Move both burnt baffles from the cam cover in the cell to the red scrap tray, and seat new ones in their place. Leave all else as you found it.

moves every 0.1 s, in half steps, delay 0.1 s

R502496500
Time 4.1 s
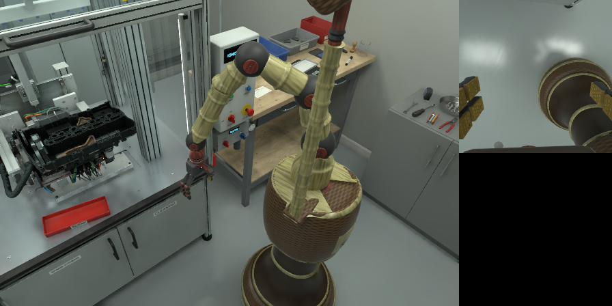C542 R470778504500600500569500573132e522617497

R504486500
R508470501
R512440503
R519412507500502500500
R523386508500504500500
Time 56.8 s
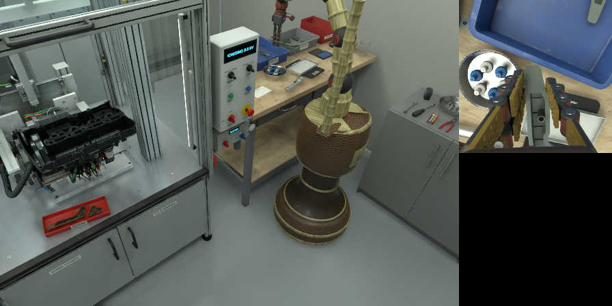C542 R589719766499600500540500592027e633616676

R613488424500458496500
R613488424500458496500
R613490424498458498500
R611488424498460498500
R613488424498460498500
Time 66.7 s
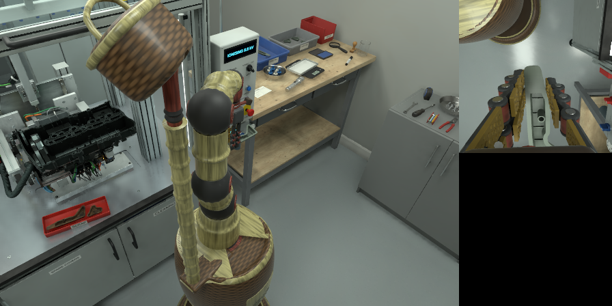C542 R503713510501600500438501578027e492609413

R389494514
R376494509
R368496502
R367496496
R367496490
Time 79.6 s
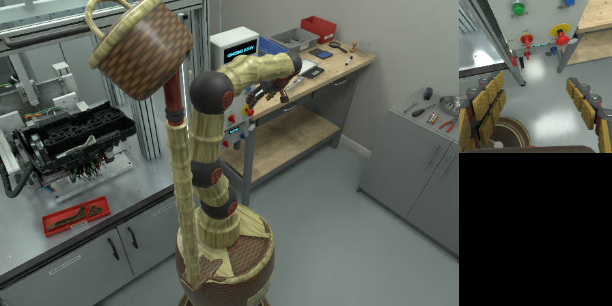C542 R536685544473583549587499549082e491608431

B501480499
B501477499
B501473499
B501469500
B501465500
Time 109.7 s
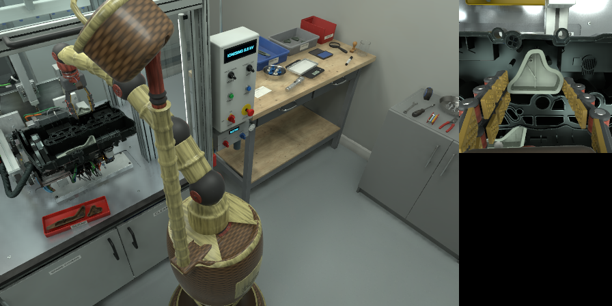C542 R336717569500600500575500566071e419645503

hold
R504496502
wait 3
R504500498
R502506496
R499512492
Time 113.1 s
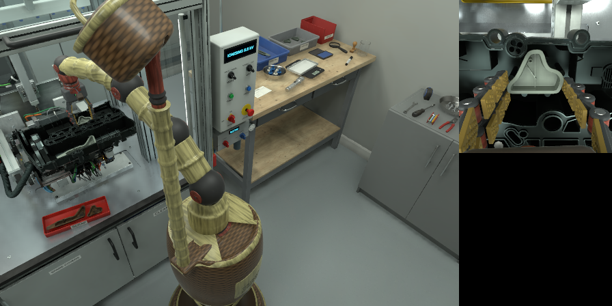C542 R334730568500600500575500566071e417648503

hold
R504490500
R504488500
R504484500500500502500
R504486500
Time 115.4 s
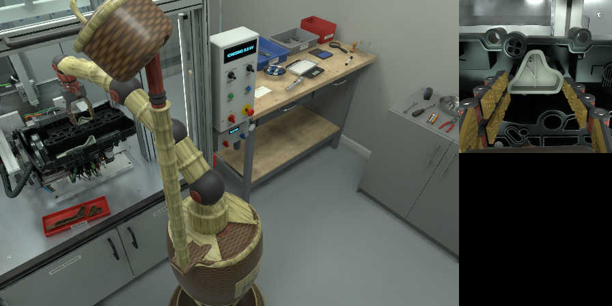C542 R334730567505600495576500565071e414652505

R504506500
R504498500
hold
hold
hold
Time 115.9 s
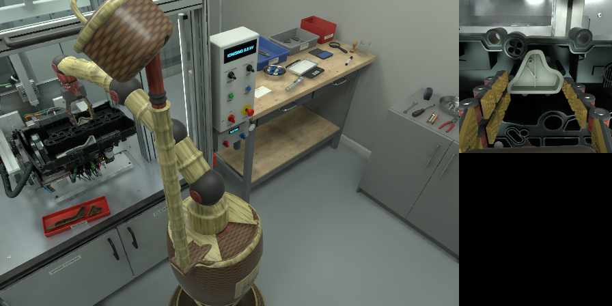C542 R334730567504600495576500565071e414652505

hold
hold
R504498500500500500510
R504498500500500500508
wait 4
R504494500
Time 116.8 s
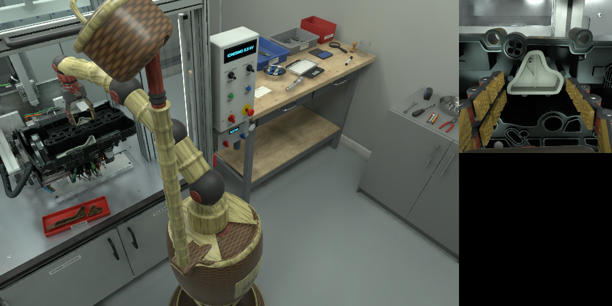C542 R334731567505600495576500565079e414652505

R504490500
R504480500
R504464500
R508448495
R519442481502500502500
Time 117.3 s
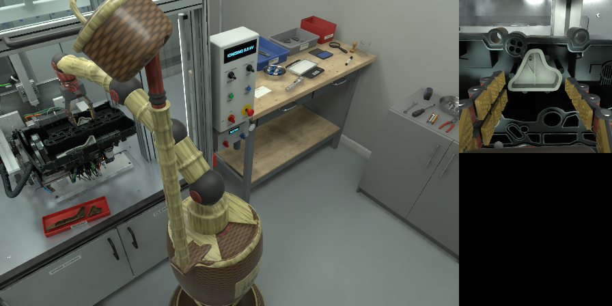C542 R334726568504600495576500565079e415651505

R533442461502500504540
R550452442504500506540
R561464429506500506540
R570476421506502506540
R574480414506502506540
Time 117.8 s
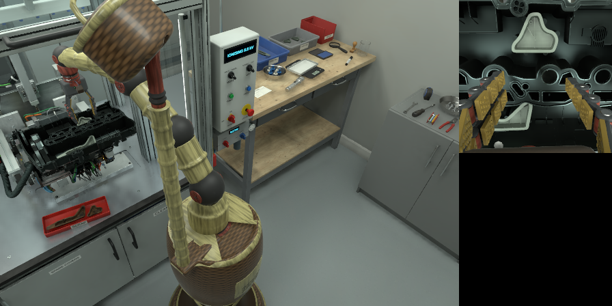C542 R345715555500600500576500565084e430630490

R580484408509502507540
R585482400509502507536
R590480393509502507500
R590480391509502507500
R589482395508502505500
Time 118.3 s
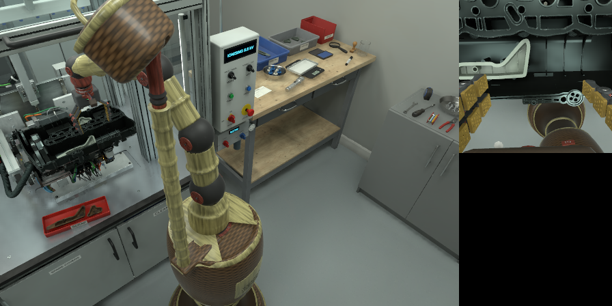C542 R365712530493599508577500564126e458613466

R583482404506502506500
R572484417504502506500
R554488440502500504500
R533492461502500500500
R515496485
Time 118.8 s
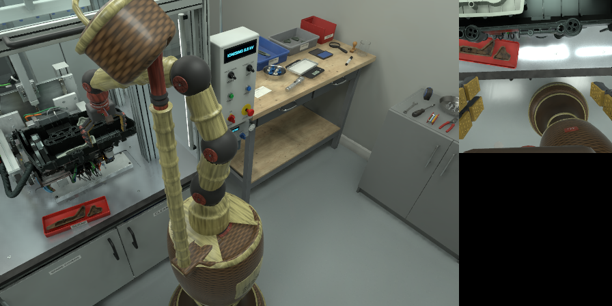C542 R383709509487598515578500563132e480609452

hold
R502496502498500500500
hold
hold
hold
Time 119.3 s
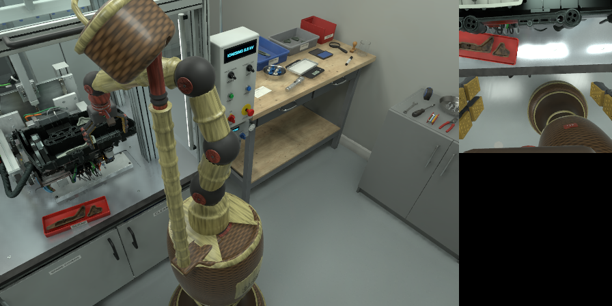C542 R383709508488598515578500563132e480609452

hold
hold
hold
hold
hold
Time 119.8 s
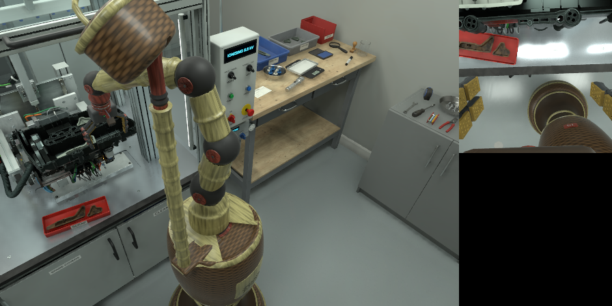C542 R383709508488598515578500563132e480609452

hold
hold
hold
hold
hold
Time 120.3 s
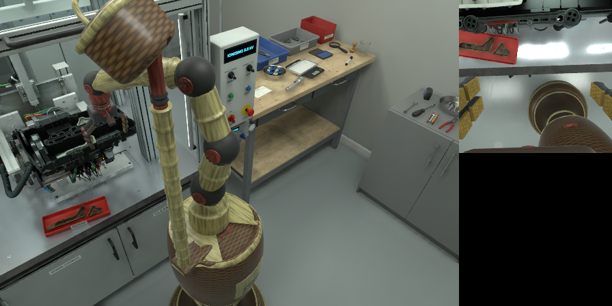C542 R383709508488598515578500563132e480609452

done
